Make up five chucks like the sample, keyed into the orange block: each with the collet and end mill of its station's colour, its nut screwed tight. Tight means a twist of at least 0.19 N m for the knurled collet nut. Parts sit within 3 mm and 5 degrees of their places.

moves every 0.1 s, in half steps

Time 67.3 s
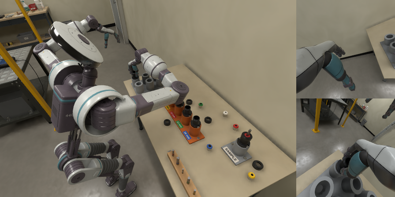C543 R450697546500600500434500575031t522531653i534582655m508582654e529666436 L401647606500600500425500434119t522514652i530370654m506370654e285623536

R500466498
R500452498
R498430498
R498416500
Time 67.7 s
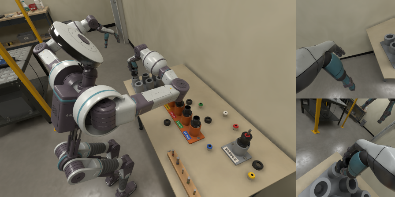C543 R450689546500600500434500575031t522531653i534582655m508582654e530662437 L401647606500600500425500434119t522514652i530370654m506370654e285623536

R500414498e504452513
R503418495500504498500e509448507
R512420490500510500500e512454498
R538432473500520500500e528466471
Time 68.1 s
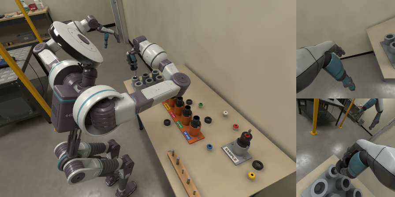C543 R451671545500600500438500578031t522531653i534582655m508582654e531653439 L401647606500600500425500434119t522514652i530370654m506370654e285623536

R565448454500530500500e545472442
R583464441500534500500e554480422
R587474437500534500500e552486414
R587482437500534500500t502530491i498484495m500486494e548490411
